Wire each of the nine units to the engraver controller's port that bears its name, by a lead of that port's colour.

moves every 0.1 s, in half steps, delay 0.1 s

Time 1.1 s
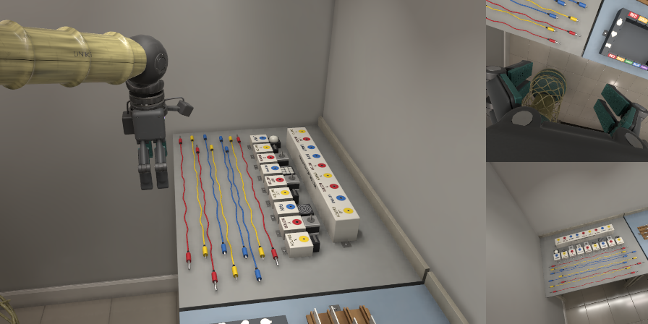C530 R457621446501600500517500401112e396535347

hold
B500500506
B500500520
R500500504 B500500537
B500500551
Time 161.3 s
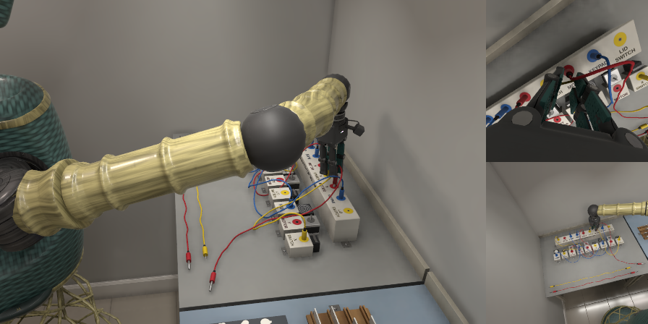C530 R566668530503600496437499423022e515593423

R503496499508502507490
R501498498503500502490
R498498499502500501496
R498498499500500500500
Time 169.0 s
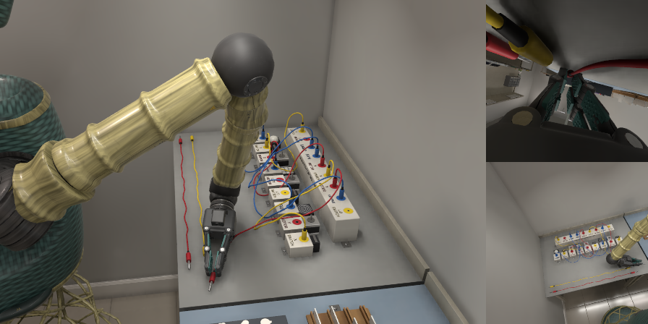C530 R485694457491539409600500490012e500566450

R516420509522502498500e464426416
R524416511534504496500e456422382
R531424515544508495500e453436357
R536434518548512492500e456458352
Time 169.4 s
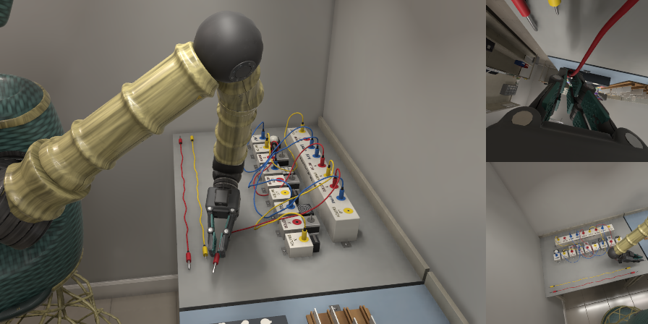C530 R490675460490561422599501488012e492550425

R538442521548516492500e461476360
R540450527547518490500e466492371
R543454531545520489500e471504383
R544460531546520487500
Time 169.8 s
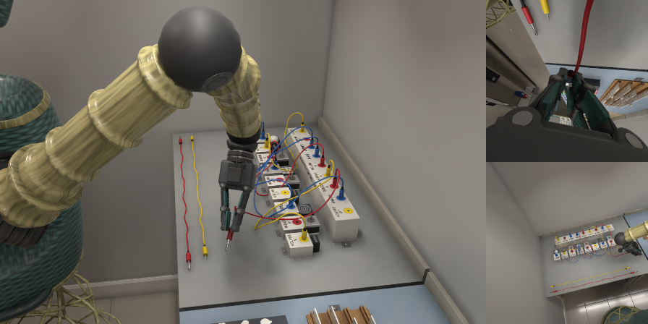C530 R497665465487583446597500477012e484548397

R548466533544520486500
R549474536544520483500
R548480541545520481500e486530422
R550488542546520480500e490534428
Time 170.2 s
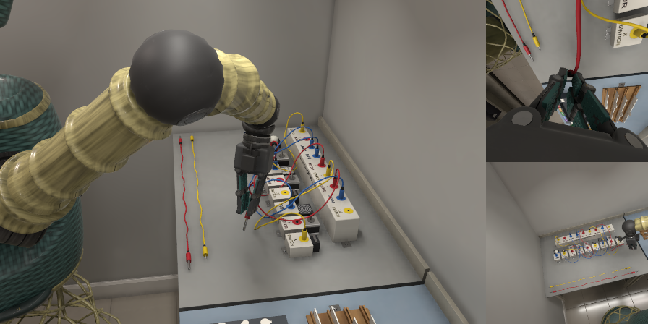C530 R509657474492598483592500461012e480552379

R551496540544520479500e491534438
R550502542543520476500e492532448
R551510544541520475500e496528459
R553522548538522473500e504520481
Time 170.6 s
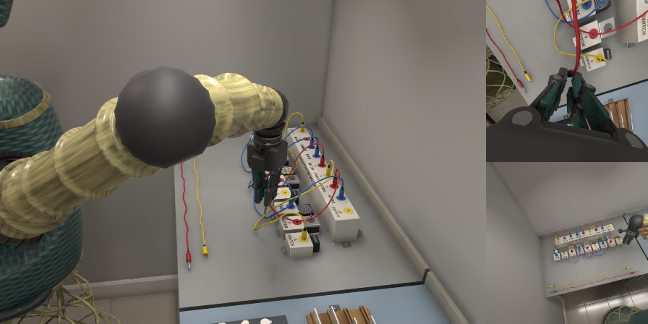C530 R520657483509598515585501447012e479558368

R557534550533524473500e512510507
R558550548523522483500
R554562544511516492500
R537558528505508496500
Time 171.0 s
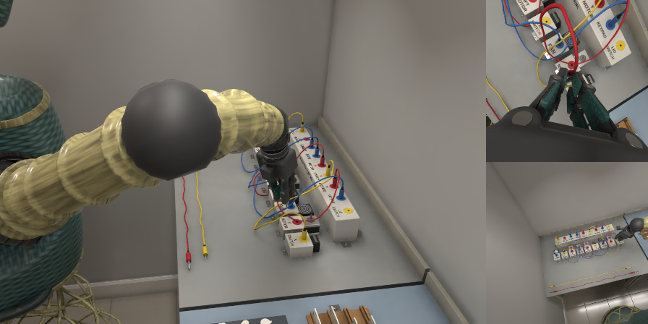C530 R533667493524593529576501435012e484560374

R518542512
R504522500e510508510
Re505506503
R499502502
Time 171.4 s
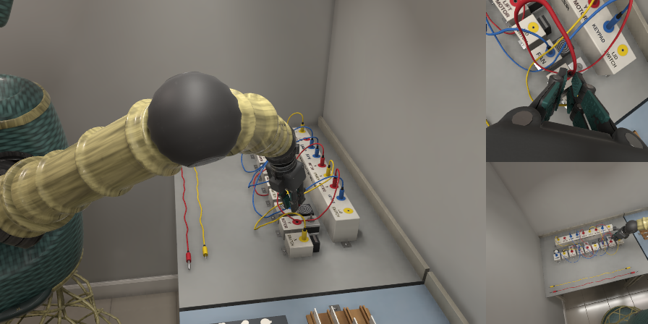C530 R536672494526592530575501434012e487561377

hold
hold
hold
R500504491498500499500
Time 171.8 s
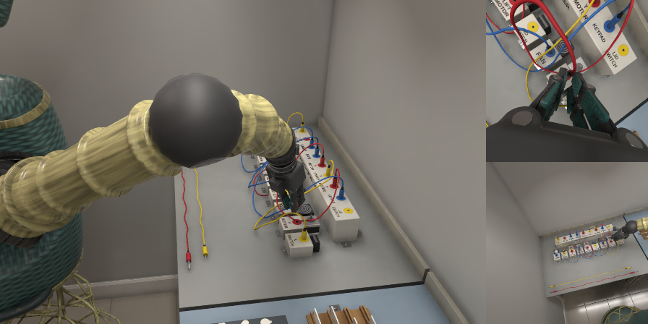C530 R536672494525592530575501434012e487561378

R503508483497500498500
R501516489495500497500
R500522500495502497500
R497520514e511496525
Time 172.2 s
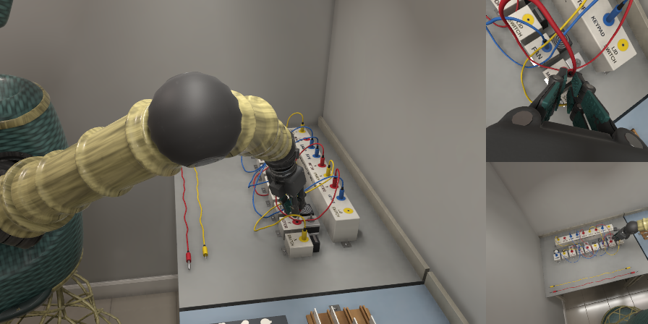C530 R536676492527592527575497434012e487560380

R496508520499500497500e509500521
R498502512e505498512
R498500503
R501498498
